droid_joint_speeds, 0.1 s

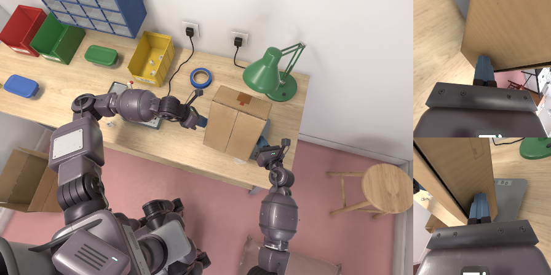R joints 73 20 -53 65 -69 36 -35, 718 159 174, 14 94 -32, 92 -25 -31, 0. L joints 17 72 -6 123 -109 57 46, 561 338 175, 58 -38 -72, -3 -89 45, 0. Torso joints 226. Camera 436 -20 1090, 11 31 -95, 88 -47 -5

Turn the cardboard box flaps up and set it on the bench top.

[0.28, 0.10, -0.35, 0.12, -0.07, 0.14, 0.88, 1.00, -0.12, 0.23, 0.12, 0.02, 0.30, 0.03, 0.06, 1.00, -0.005]
